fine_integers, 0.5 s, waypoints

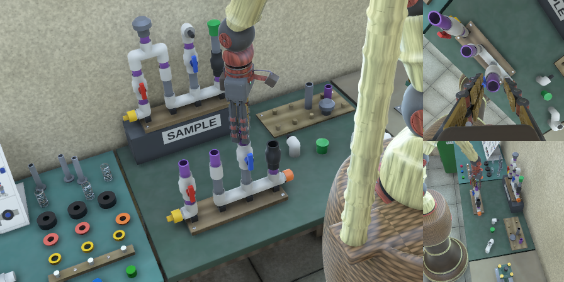R 434 215 269, 0 -1 -100, 79 -61 0, 42. Base. Camera -493 565 1087, 73 -21 -65, -34 -94 -9
43447,21530,26934,28144,13859,-114,4165,0,0,0

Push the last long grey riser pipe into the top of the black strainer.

47102,17258,31937,28143,13858,-132,4602,3,13,2
